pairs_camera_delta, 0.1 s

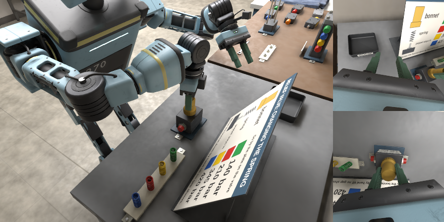R 81 -28 792, 2 72 69, 30 -67 68, 34. L 278 -176 828, 40 92 -4, -87 36 -33, 44. Base. Camera 646, -4 -72 -69

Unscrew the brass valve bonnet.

R: rotation rx=-0.4 ry=-19.2 rz=-18.3 grip=-34 | L: position x=+0 y=+0 z=+0 | base forward=+0 left=+0 turn_left=+0.0
